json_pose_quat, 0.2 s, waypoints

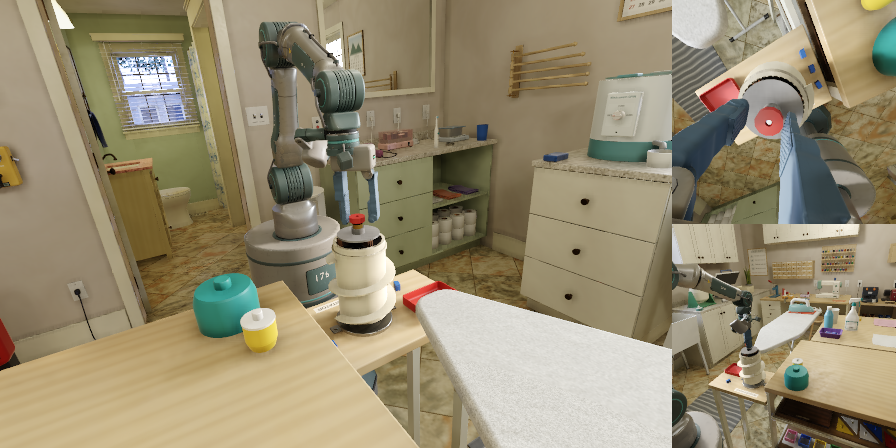R 461 -153 253, 0 -1 -100, -86 -51 0, 44. Camera 947 -611 481, -71 62 -34, 68 73 -9
{"arm": {"position": [0.461, -0.153, 0.253], "rotation": [0.003, 0.868, -0.497, 0.001], "gripper": 0.044}}

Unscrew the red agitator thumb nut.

{"arm": {"position": [0.458, -0.144, 0.253], "rotation": [0.003, 0.710, -0.704, -0.001]}}
